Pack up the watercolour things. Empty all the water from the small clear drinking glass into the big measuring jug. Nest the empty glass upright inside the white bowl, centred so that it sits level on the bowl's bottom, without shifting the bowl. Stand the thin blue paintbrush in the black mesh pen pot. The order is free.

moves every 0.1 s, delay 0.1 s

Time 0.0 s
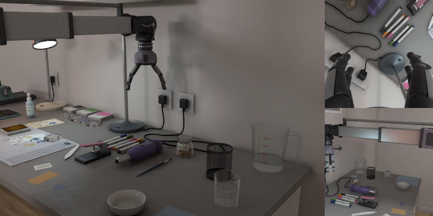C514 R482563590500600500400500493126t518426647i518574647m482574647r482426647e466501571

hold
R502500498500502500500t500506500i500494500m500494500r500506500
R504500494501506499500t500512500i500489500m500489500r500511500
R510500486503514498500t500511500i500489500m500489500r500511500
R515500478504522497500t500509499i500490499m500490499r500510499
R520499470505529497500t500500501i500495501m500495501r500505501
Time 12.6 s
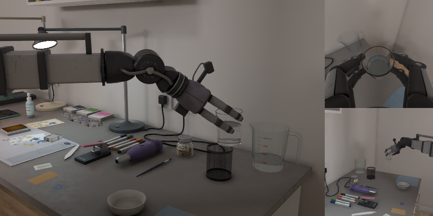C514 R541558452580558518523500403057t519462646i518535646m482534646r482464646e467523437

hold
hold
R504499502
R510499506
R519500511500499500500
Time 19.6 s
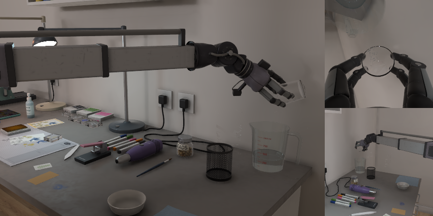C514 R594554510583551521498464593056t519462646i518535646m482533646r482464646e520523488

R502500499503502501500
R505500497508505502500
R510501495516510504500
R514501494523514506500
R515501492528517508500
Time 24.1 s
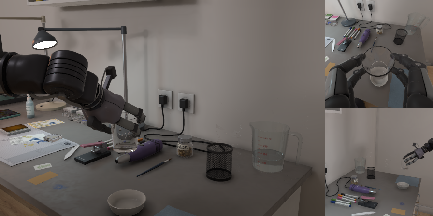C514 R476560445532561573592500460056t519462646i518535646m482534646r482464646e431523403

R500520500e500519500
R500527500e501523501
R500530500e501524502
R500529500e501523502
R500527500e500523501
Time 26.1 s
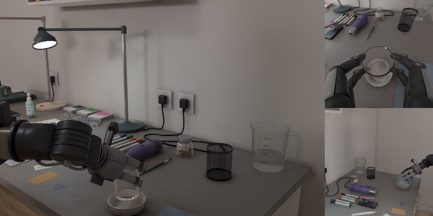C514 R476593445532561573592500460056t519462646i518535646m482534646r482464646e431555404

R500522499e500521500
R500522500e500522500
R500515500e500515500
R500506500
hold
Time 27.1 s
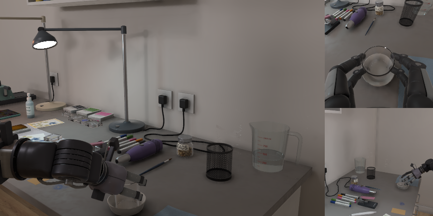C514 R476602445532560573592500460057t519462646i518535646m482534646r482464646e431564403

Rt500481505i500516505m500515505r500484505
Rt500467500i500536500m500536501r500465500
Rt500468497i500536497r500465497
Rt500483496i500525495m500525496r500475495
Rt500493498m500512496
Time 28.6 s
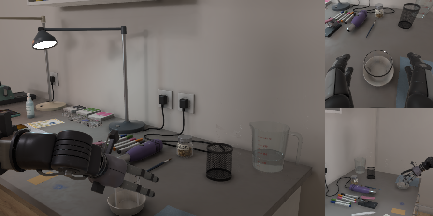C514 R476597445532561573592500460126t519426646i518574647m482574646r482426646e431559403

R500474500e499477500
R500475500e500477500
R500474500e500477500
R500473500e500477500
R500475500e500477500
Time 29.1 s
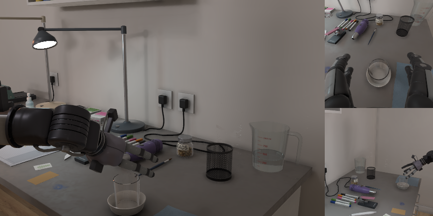C514 R476583445532559574592500460126t519426646i518574647m482574646r482426646e431546403

R500480500e501477502
R500487500e501484502
hold
hold
hold
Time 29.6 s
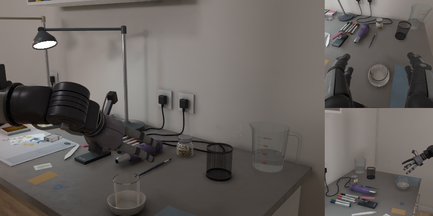C514 R476574445532561573592500460126t519426646i518574647m482574646r482426646e431537403

hold
R506503503498501500500t500503500i500498500m500497500r500503500
R515507506495502501500t500508500i500492500m500492500r500508500
R528513513491503502500t500512500i500488500m500488500r500512500
R539518518488505503500t500511500i500489500m500488500r500512500
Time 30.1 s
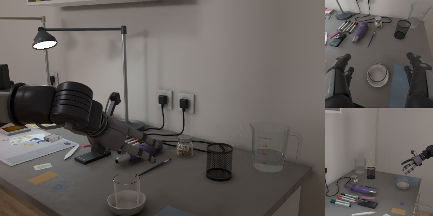C514 R479576446533563570591499459125t519429647i518571647m482570647r482430647e434537405

R545521525485506504500t500508500i500489500m500489500r500512500
R545522531484507505500t500506500i500489500m500489500r500512500
R540521535483507506500t500505500i500489500m500488500r500512500
R533519537484506507500t500505500i500489500m500489500r500512499
R527517540485506507500t500507500i500489496m500488495r500512494
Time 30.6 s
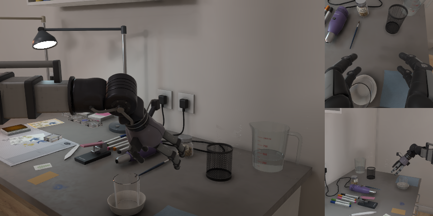C514 R500587459533581549587495450093t519444647i518553647m482552647r482449647e454537427

R521516543486506508500t500508500i500489492m500488490r500512489
R513514545487505508500t500509500i500488487m500488485r500513486
R509512548488505509500t500509496i500488487m500489488r500511489
R503510551488505509500t500509492i500489491m500489493r500510494
R498508553489505510500t500509489i500489496m500489498r500509498
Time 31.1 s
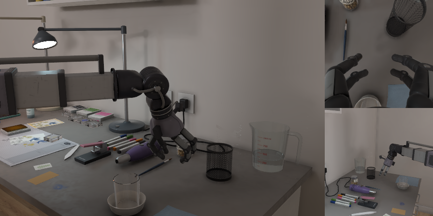C514 R509594478525593526583493444065t519454647i518536637m482534635r482467634e471537459

R492506555490504511500t500512488i500494499m500494500r500505500
R488505557491504511500t500511491i500495500m500495500r500505500
R484503555492504510500t500508495i500495500m500496500r500504500
R482502551493504509500t500506499i500495500r500504500
R486501537495503507500t500505500
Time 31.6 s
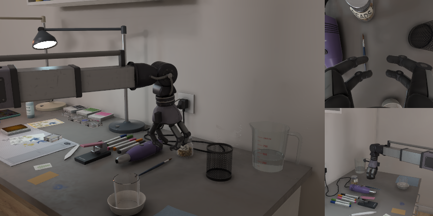C514 R505598506509599506579497438036t519471631i518524631m482523631r482477631e478537493

R491501523498501505500t500507500
R495500510t500504498i500496498m500496498r500504498
R498500503500500501500t500501500i500499500m500499500r500500499
Rt500501499i500497499m500497499r500503499
Rt500501501i500502501m500502501r500498501
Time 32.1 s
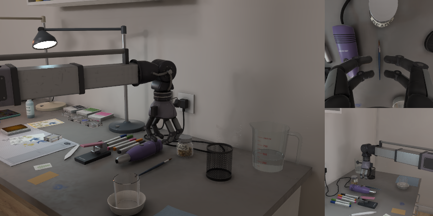C514 R500598520500600500577500436022t519479630i518518630m482518630r482482630e478537506

R501501500
R500505500e501505500
R500512500m500501500e500512500
R500521500e500519500
R500527500e501523500
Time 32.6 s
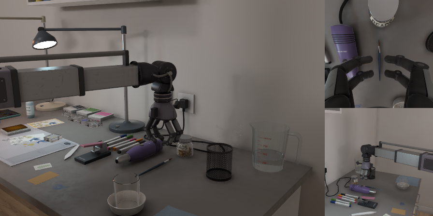C514 R500600519500600500577500436023t519480631i518519630m482519631r482481631e479539506

R500530500e501524500
R500530500e501524500
R500529500e501523500
R500528500e501523500
R500524500e501523500
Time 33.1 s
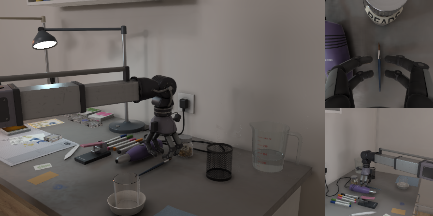C514 R500613520500600500577500436023t519480631i518519631m482520631r482480631e479551506

R500515500e501515500
hold
hold
hold
hold
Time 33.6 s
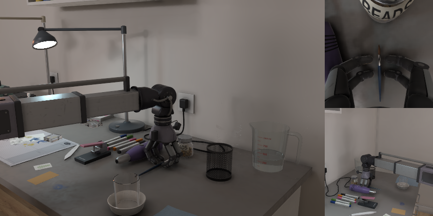C514 R500619520500600500577500436023t519481630i518519630m482519630r482481630e479558506

Rt500504500i500496500m500496500r500504500
Rt500505500i500495500m500495500r500505500
hold
Rt500503500i500495500m500495500r500505500
Rt500503500i500495500m500495500r500505500
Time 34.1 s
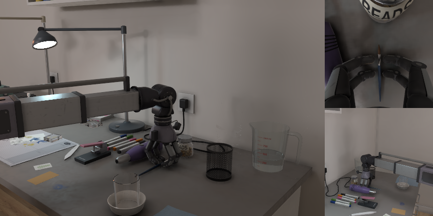C514 R500619519500600500577500436014t519485630i518515630m482516630r482485630e479558506

Ri500495500m500495500r500505500
Rt500503500i500495500m500495500r500505500
Rt500503500i500495500m500495500r500505500
Rt500504500i500495500m500501500r500499500
Rt500504500i500495500m500501500r500499500
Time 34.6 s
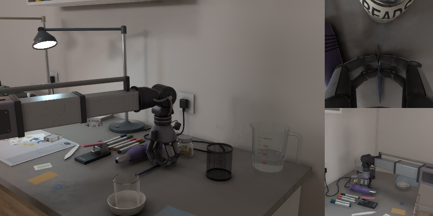C514 R500619519500600500577500436005t519489630i518509630m482510631r482490631e479558506

Rt500499500i500499500m500499500r500501500
Rt500502498i500495497m500494497r500507497
Rm500493497
Rm500495497r500506497
Rm500495498
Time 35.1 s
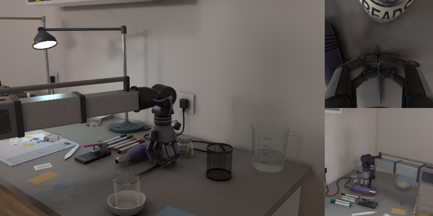C514 R500619519500600500577500436000t519491630i518507630m482509630r482491630e479558506

hold
hold
R500499500
R500495500e501495500
R500488500e501488500
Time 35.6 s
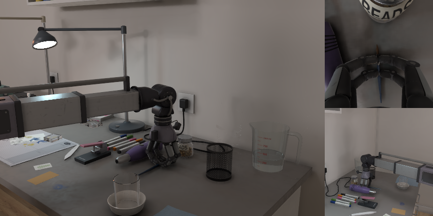C514 R500619519500600500577500436000t519491630i518507630m482509630r482491630e479558506

R500480500t500503498i500494496m500494497r500506497e501481500
R500473500i500493496e501477501
R500469500t500504498m500493496r500508496e501476501
R500471500i500492495m500492496e501477501
R500470500t500505497i500491494m500491495r500509495e501477501
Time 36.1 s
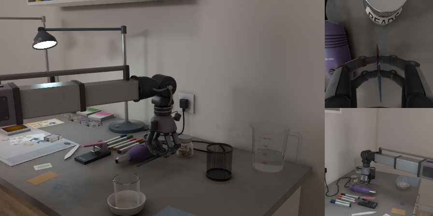C514 R500610519500600500577500436000t519491630i518507630m482509630r482491630e479548506

R500469500i500490494r500510495e501477501
R500471500t500506497i500489493m500490494r500511494e501477501
R500470500e501477501
R500472500t500507496i500488492m500489493r500512493e501477500
R500477500e501477500
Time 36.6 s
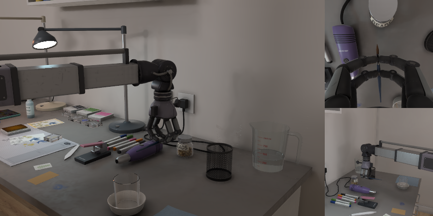C514 R500598519500600500577500436000t519491630i518507630m482509630r482491630e479536506

R500486500e501486500
hold
hold
R505500499501501498500
R511499497504503494500
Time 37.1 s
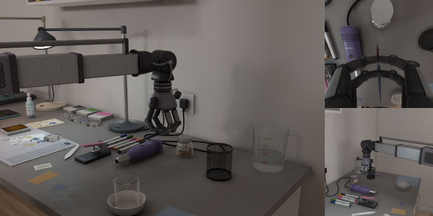C514 R500591519500600500577500436000t519491630i518507630m482509630r482491630e479530506

R521498494507506488500
R530495491511508483500
R539490489514510479500
R543483487515511477500
R546476485516512475500
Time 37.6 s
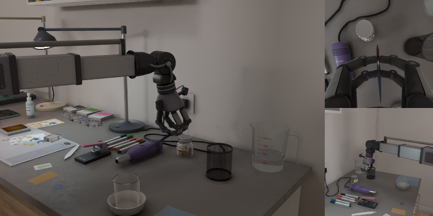C514 R510590517519598511570494429000t519491630i518507630m482509630r482491630e477530496

R545471483516512475500
R544465482517512475500
R542461481517512475500
R539459480516511476500
R538457479515510477500
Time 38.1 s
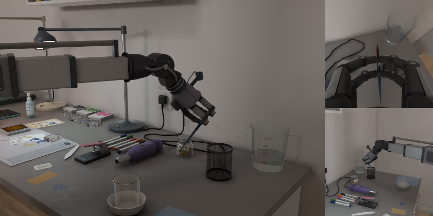C514 R536573509564572528548492413000t519491630i518507630m482509630r482491630e475529480

R533459480514509479500
R526463483512507482500
R519472488509505487500
R512482493505503492500
R506491497502502495500
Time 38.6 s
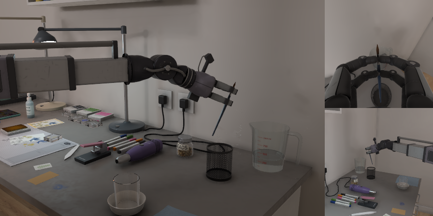C514 R552555500586542531534499406000t519491630i518507630m482509630r482491630e476529471

R502496498
hold
hold
hold
R499504500e500504500
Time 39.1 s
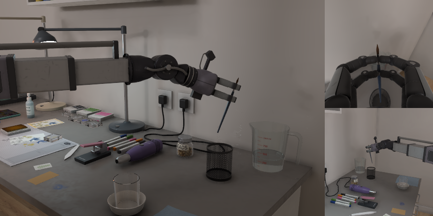C514 R554552498588536530532500405000t519491630i518507630m482509630r482491630e476529471

R499510500e500510500
R500517500e500517500
R501523500e501521500
R500528500e502523501
R500530500e502524501
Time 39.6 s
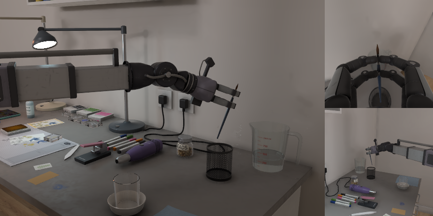C514 R554558498588536530532500405000t519491630i518507630m482509630r482491630e476536471

R500528500e501523501
R500528500e501523500
R500527500e501523500
R500526500e501523500
R500526500501500498500e500523500
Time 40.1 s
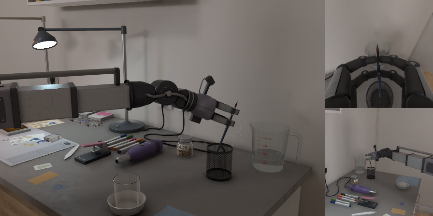C514 R554570498588538530532500405000t519491630i518507630m482509630r482491630e477548471

R500526500e500523500
R500526500e500523500
R500524500e500523500
R500519500e499523500
R500513500e499516500
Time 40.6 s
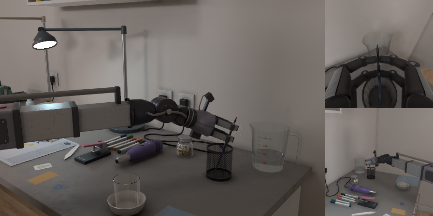C514 R554584498588537530532500405000t519491630i518507630m482509630r482491630e477561471

hold
hold
hold
hold
Rt500505497m500490494r500511494
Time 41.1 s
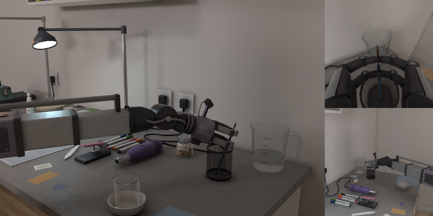C514 R554587498588536530532500405000t519491630i518507630m482509630r482491630e476565471

R499500500t500502499i500495497m500495498r500505498
R498500500t500499500i500501500m500500501r500500501
R498499499m500501500r500499500
Rt500498500i500502500m500502500r500498500
R499499499t500497500i500503500m500503499r500497499
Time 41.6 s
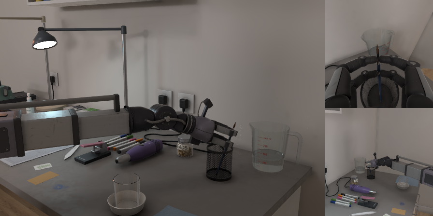C514 R553587498589536530532500405001t519490630i518507630m482509631r482491631e476565471

R497499499500500500500t500495500i500507500m500505500r500495500
R494498498500500499500t500490501i500512500m500510500r500490500
R486495496501500498500t500486501i500516500m500514500r500486500
R478492493501500496500t500483500i500518500m500517500r500483500
R469489490502500495500t500485505i500519507m500519507r500481508
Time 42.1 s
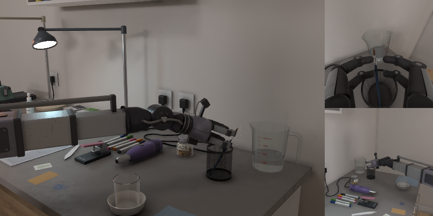C514 R550586497589534530532500405023t519480631i518519631m482518631r482481631e472565470

R465488488502500494500t500486510i500515510m500516510r500485510
R467488489502500494500t500492509i500510509m500511509r500490509
R471490491501500495500
R480493494501500497500t500499502
R488495496501500498500
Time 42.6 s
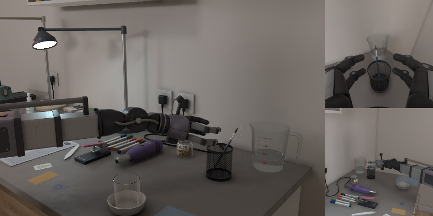C514 R536580492592525531532500405062t519461640i518539640m482540640r482461640e455565464

R495498498t500500499
Rt500500499
Rt500499500
hold
hold
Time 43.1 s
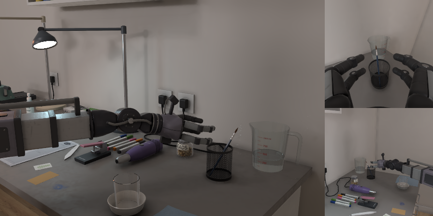C514 R531579491592523531532500405063t519461641i518540641m482540641r482460641e451565462

hold
hold
hold
hold
hold
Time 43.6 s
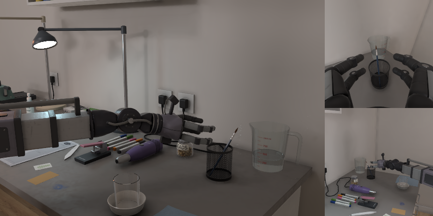C514 R531579491592523531532500405064t519460641i518540641m482540641r482460641e451565462

hold
hold
hold
hold
hold
